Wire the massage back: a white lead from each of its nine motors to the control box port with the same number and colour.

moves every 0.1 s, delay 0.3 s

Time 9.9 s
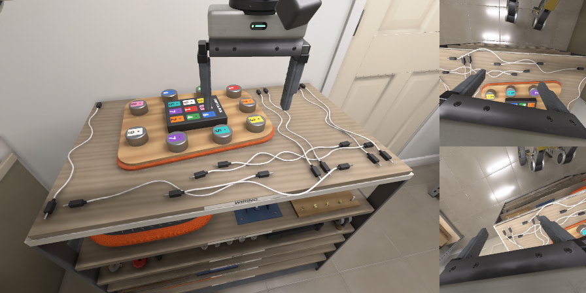C542 R594535306500600500400500499110e621497241 L511541319500600500400500499110e443499299 E499542

hold
B503500494
B511500479
B521499462
R501501501 B528499450
L502501501 B530499447
R501500499 L501500500 B525499454
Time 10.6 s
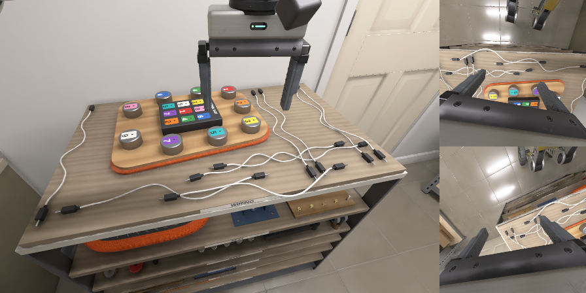C542 R594535306500600500400500499110e621497241 L511541319500600500400500499110e443499299 E499542

B516499470
R500499499 B506500486
R498499499 B500500486
B499500472
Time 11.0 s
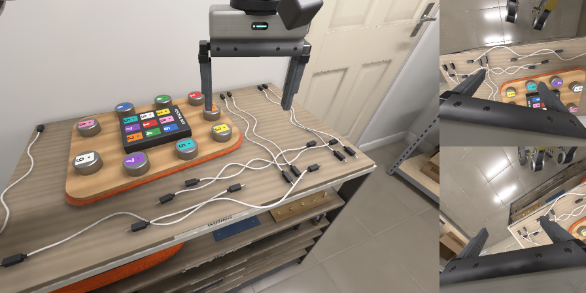C542 R594535305500600500400500499110e621497240 L511542319500600500400500499110e443499298 E499542

R501500500 B499500459
B500500458
B500500471
L499500500
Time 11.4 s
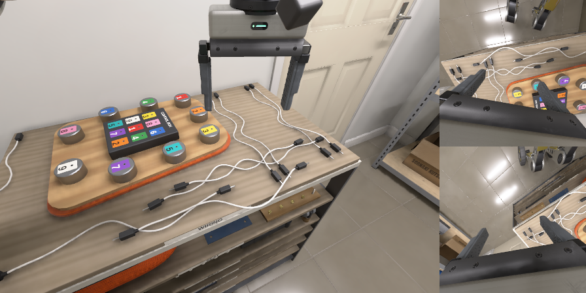C542 R594535306500600500400500499110e621497241 L511541319500600500400500499110e443499299 E499542

R499500501 L498500500
hold
hold
hold
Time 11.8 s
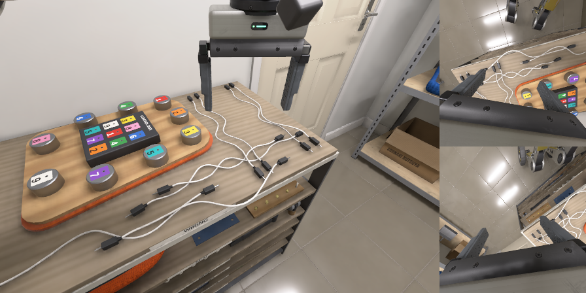C542 R594535306500600500400500499110e621497241 L511541319500600500400500499110e443499299 E499542

hold
E501500
E514501
E541502
E571503
E591504
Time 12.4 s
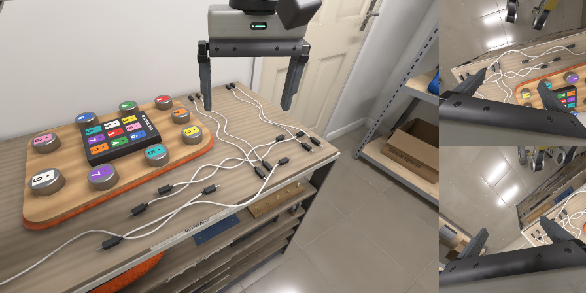C542 R595535305500600500400500501110e621497239 L512541319500600500400500500110e444499299 E499542

E590504
E567503
hold
hold
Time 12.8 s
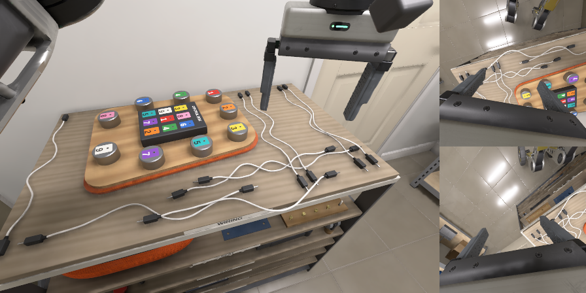C543 R616535264500600500407500537110e616497194 L544541308500600500407500537110e474499315 E521543

hold
hold
hold
hold
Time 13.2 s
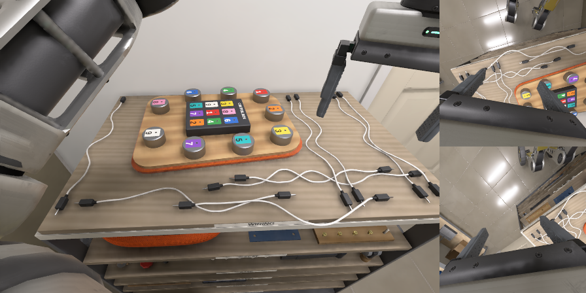C543 R619535254500600500411500545110e613497184 L551541304500600500411500545110e481498317 E526543

L499502500500501500460
L497510502500506497460
L493520504501513494460
L489532507502521492460
L486541508503527490460
L484545509504529488488
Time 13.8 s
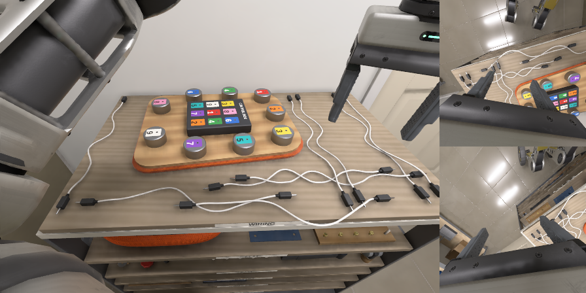C543 R619535254500600500411500545110e613497184 L550544305503600500414502551070e478501320 E526543

L484546509505529488500e461531516
L484546510507529488500e460531512
L485545509509529488500e462531508
L486542508509526490500e466527504
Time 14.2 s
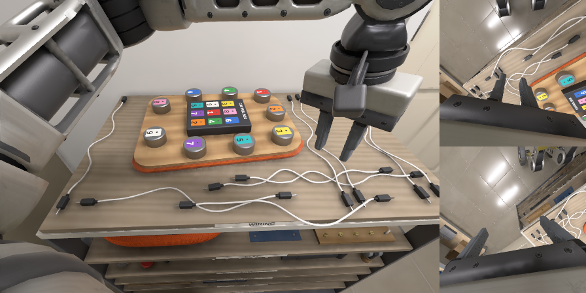C543 R619535254500600500411500545110e613497184 L544562308519598501442511580028e462514329 E526543

L487537507508523491500
L490528505507518493500
L493519504506512495500
L496510502503506498500
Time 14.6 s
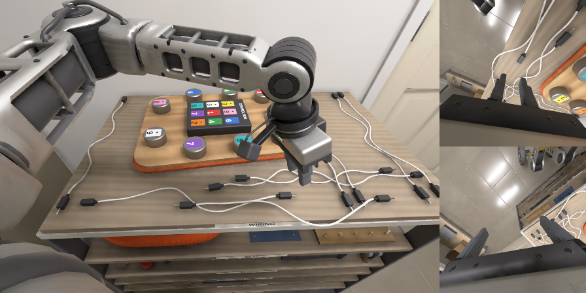C543 R619534254500600500411500545110e613496184 L538580312536593501481506598028e447526331 E526543

L499503501
L500500500500500500500
hold
L500500500
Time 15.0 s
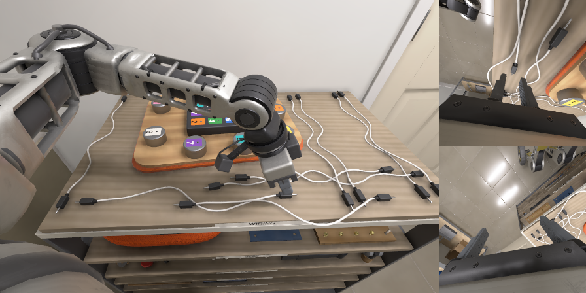C543 R619534254500600500411500545110e613496184 L535587313542591501496500600028e443530331 E526543

hold
L501501500500500499496
L502505501500500492500
L503509501501500485500
L504510501501501481500
L504511501501501480500
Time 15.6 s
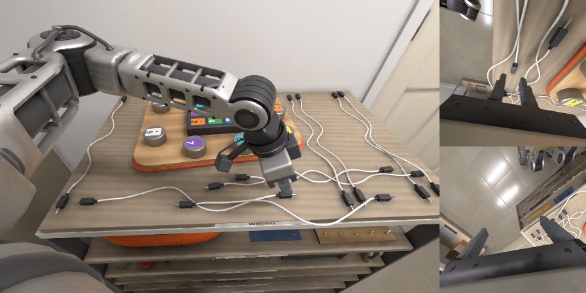C543 R619534254500600500411500545110e613496184 L536588313544590501496500600024e441532331 E526544

L503512501501501484500
L502512500501500489500
L501512500500500494500
L500511500
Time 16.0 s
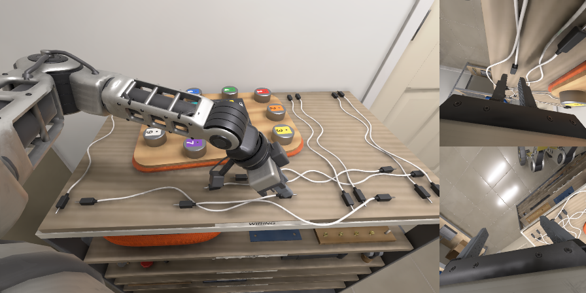C543 R619534254500600500411500545110e613496184 L537593314567575502497500600024e430541327 E526543

L500507500
L500503500500500500476
hold
L500500500
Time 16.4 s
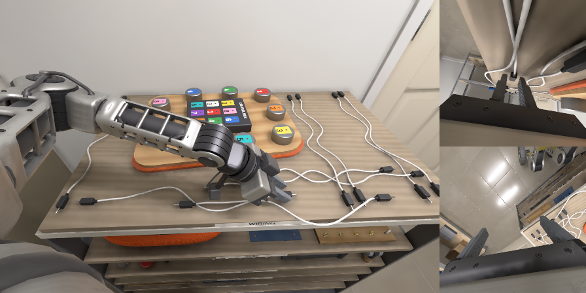C543 R619534254500600500411500545110e613496184 L538597314572569502498500600024e428545326 E526543

hold
L500498500
L499486501502500501500
L498472504505502503500e502477504
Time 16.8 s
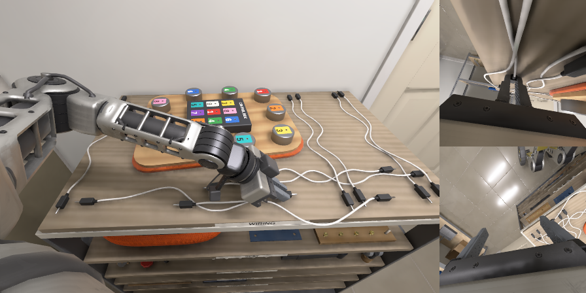C543 R619534254500600500411500545110e613496184 L538597314572569502498500600012e428546326 E526543

L495462511512506510500
L491457518520510517500
L489456522525513521500
L488456524526515523500
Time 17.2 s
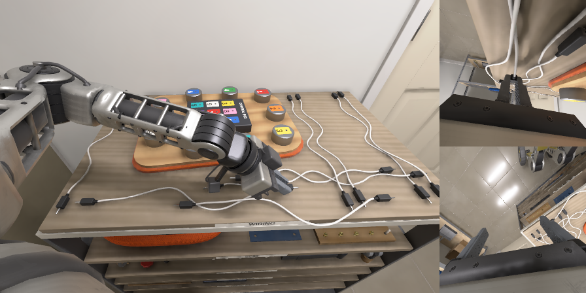C543 R619535254500600500411500545110e613497184 L537588316568573506502491600012e429537328 E526543

L486462528525515524500
L484469532523516526500
L481481537522516527500
L479492541520516528500e514479497
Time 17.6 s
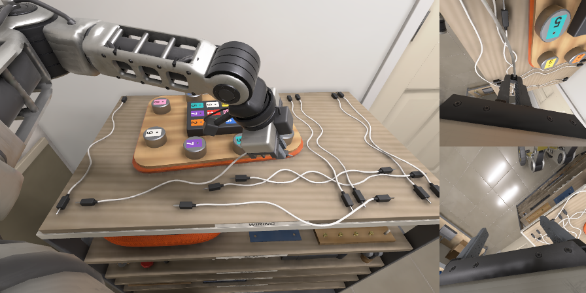C543 R619535254500600500411500545110e613497184 L531569327544586524531460586012e436518329 E526543

L478500544519516529500e514483497
L477504546517517530500
L476507547515516531500
L476507546513515531500
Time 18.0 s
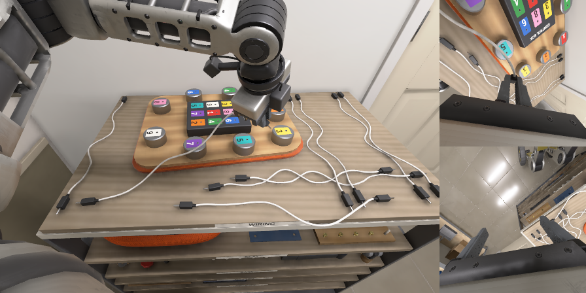C543 R619535254500600500411500545110e613497184 L523564344516588544567457561012e443508327 E526543

L480505540511513528500
L484504533509510524500
L488504524506507517500
L492503515503505511500
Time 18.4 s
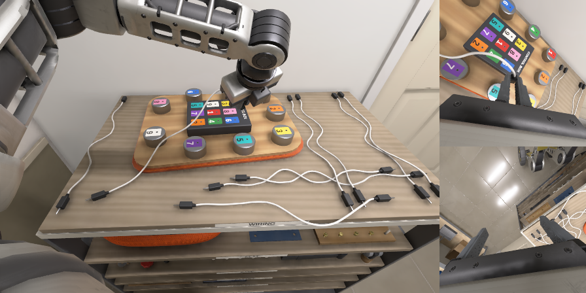C543 R619534254500600500411500545110e613497184 L513567364489579561592484537012e449507327 E526543

L496501507501503506500
L499500502501501502500
hold
hold
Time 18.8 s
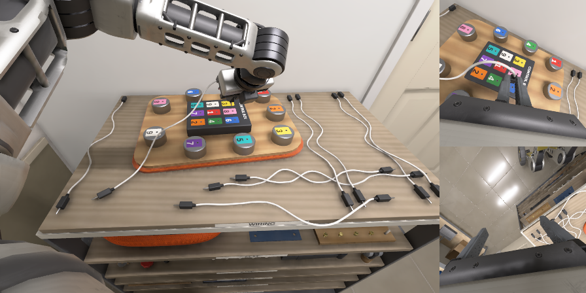C543 R619534254500600500411500545110e613497184 L509568371480572567596500528012e452507328 E526543

hold
hold
hold
hold
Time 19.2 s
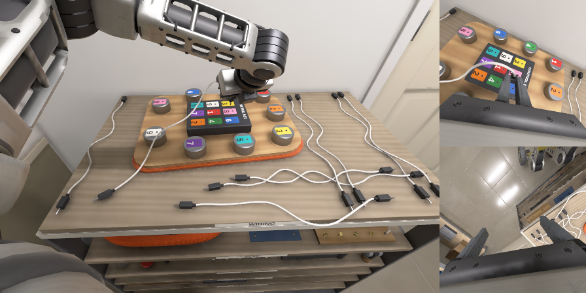C543 R619534254500600500411500545110e613497184 L509568371480571567596500528012e452507328 E526543

hold
hold
L492505508e494500500
L483511516e488503501
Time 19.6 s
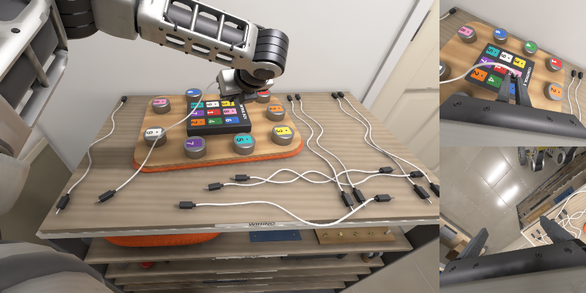C543 R619534254500600500411500545110e613497184 L509568371480571567596500528012e452507328 E526543

L479513519
L479513518
L486514513
L493514507
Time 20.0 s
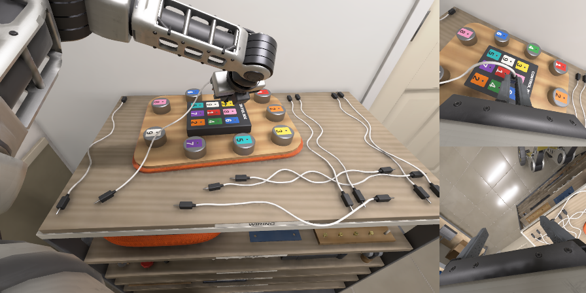C543 R619535254500600500411500545110e613497184 L504572377480572567596500528012e447508328 E526543

L497512503
L499510501
L500508500
L500507499
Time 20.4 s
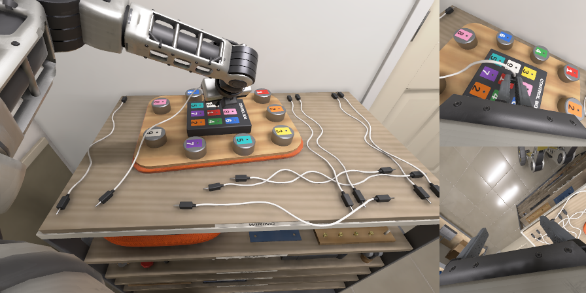C543 R619535254500600500411500545110e613497184 L499578381480572567596500528012e445512329 E526543

L500506500499500500500
L500505501
L500507500
L500506500
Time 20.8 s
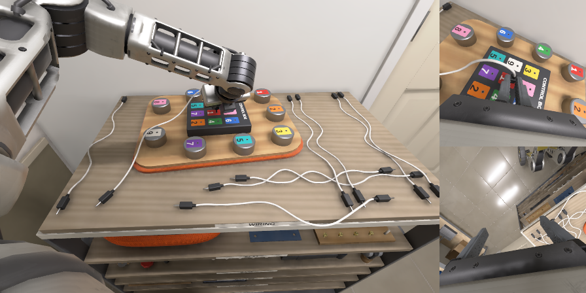C543 R619535254500600500411500545110e613497184 L499581381480572567596500528012e445513329 E526543

hold
L500503500499500499500
hold
L500503500
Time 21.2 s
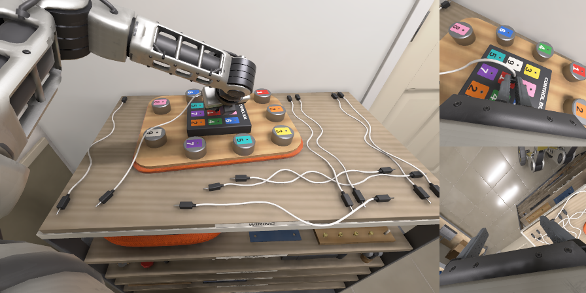C543 R619535254500600500411500545110e613497184 L499582381480572567596500529012e446514329 E526543

L500503500499500500500
L500504500
L500505500
L500507500
L500508500
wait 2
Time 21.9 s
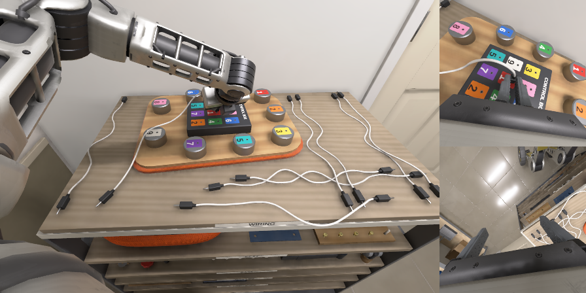C543 R619535254500600500411500545110e613497184 L499582381480572567596500529012e446514330 E526543

L500512501497500499500
L499516501
L499516501497501499500
L499514501
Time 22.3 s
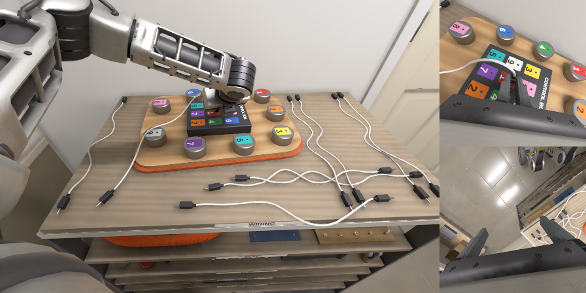C543 R619535254500600500411500545110e613497185 L499583382480572567596500529012e446515330 E526544

L499514502
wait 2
L499510501498500500500
L500507500499500500500
L500504500
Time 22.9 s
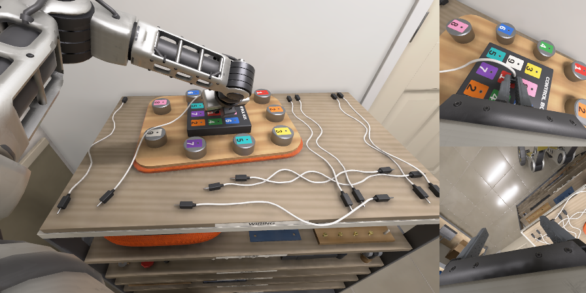C543 R619535254500600500411500545110e613497185 L499584382481572567596499529012e446516330 E526543

L500501499499500500500
L500500499500500500500
L500499499
hold
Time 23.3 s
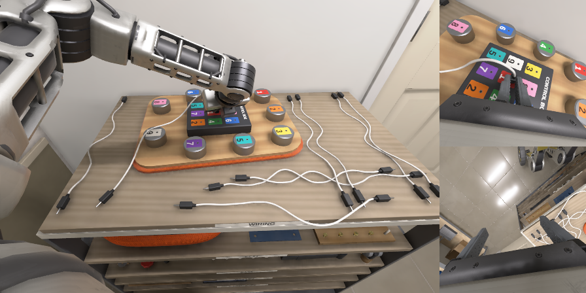C543 R619535254500600500411500545110e613497184 L499583381480572567596500529012e446515330 E526543

hold
L500499499500500500511
hold
hold
L500499500
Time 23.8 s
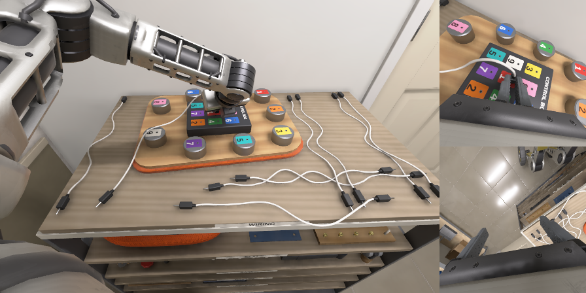C543 R619535254500600500411500545110e613497184 L499584381480571567596499529022e446515329 E526544

L502494495
L504484487e501487497
L506473479
L508465473499500500500
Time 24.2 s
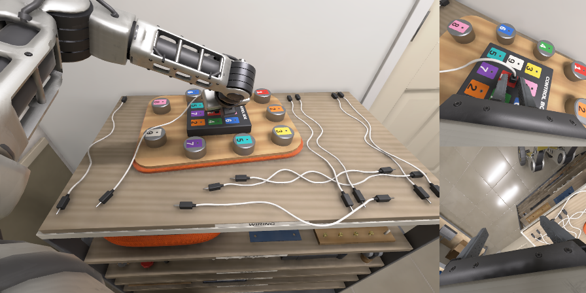C543 R619535254500600500411500545110e613497184 L500582380480571567596499529023e445515329 E526543

L503461472495501501506
L492458475488503502500
L477466474483504502500
L463483468480505502500
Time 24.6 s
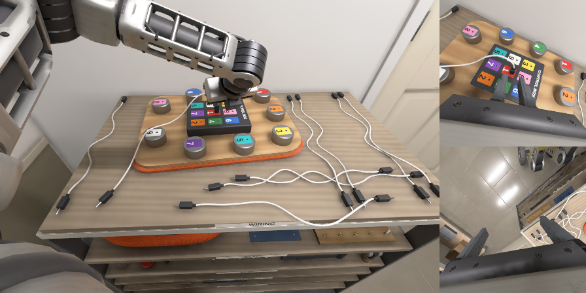C543 R619535254500600500411500545110e613497184 L502568369481573565596501528029e444506327 E526543

L455497464479506502500e451502485
L453502463479507502500e450506482
L452502462479506501500
L452502462478506500500
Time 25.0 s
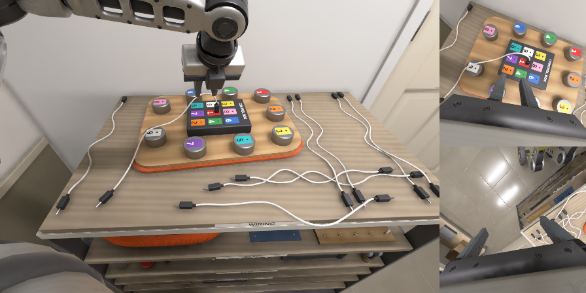C543 R619535254500600500411500545110e613497184 L488559356482588544598510519029e426503321 E526543

L453502462478507500500
L453503462479507500500
L454509464479507499500
L457518466478507498500
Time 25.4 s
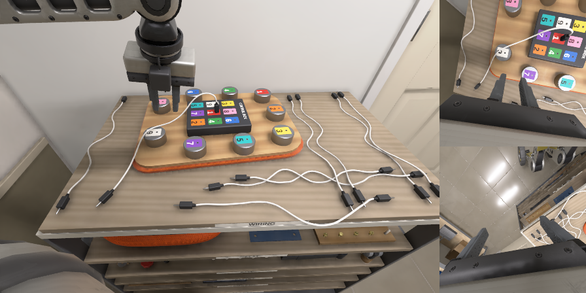C543 R619534254500600500411500545110e613497184 L467559340485597517599515504029e406510312 E526543

L462528470478507498500
L469537475479507497500
L475541480481506497500
L479542483483506497500
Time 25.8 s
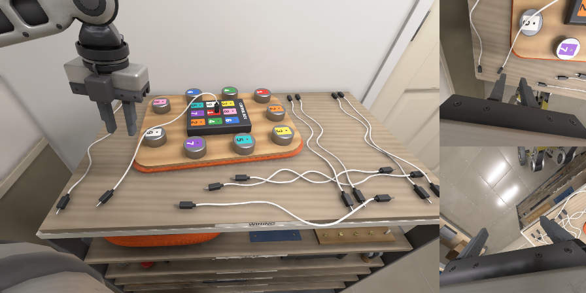C543 R619534254500600500411500545110e613497184 L449566326488598488599511489029e391523301 E526543

L484536486486505497500
L488528490490503498500
L492517494494502499500
L496507498
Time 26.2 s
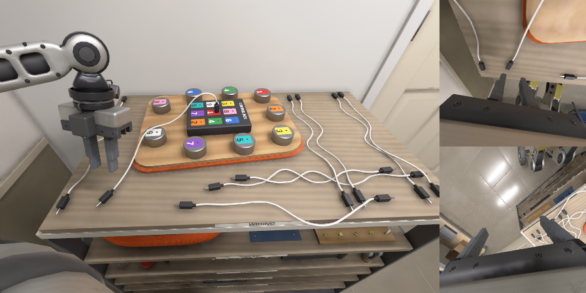C543 R619534254500600500411500545110e613497184 L439584318490593463598502479029e387530295 E526543

hold
L500500500
hold
hold
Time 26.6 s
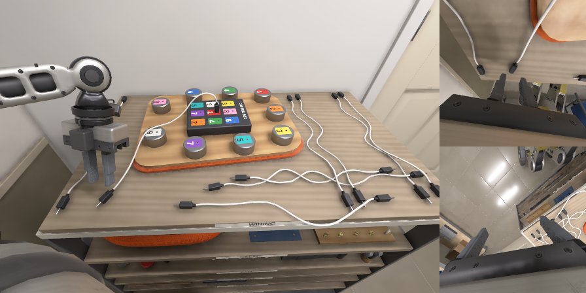C543 R619534254500600500411500545110e613497184 L437588316490590459597500477029e386531294 E526543

L500509496496501500500
L499517493492502501500
L499519494493502502500
L499516496496501501500
L499514498498500500500
L500511500
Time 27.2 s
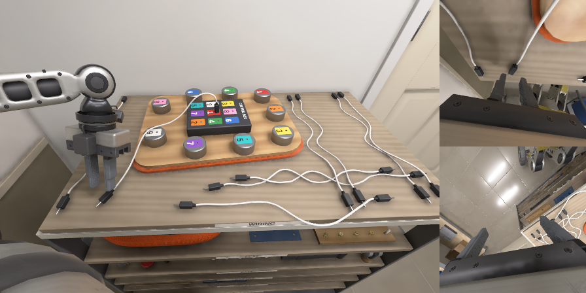C543 R619534254500600500411500545110e613497184 L437593314488587452597499475029e388530297 E526543

L500506500
L500502500500500500471
hold
hold
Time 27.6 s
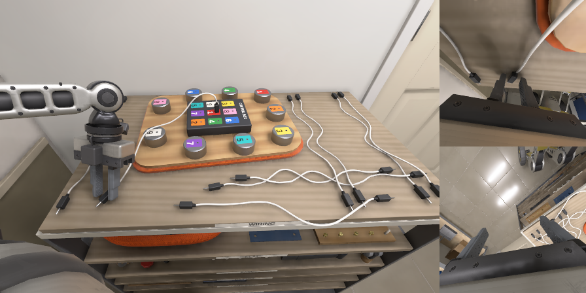C543 R619534254500600500411500545110e613497184 L437598314488586450597499475029e389530298 E526543

hold
L500498500
L501486501501500500500
L504473504503500500500
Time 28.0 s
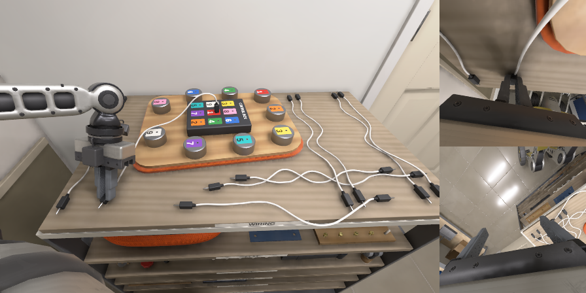C543 R619534254500600500411500545110e613497184 L436598314488586450597499475012e389530298 E526543

L512461511507500499500
L521455517512500497500
L526452522515500496500
L529453524516500496500
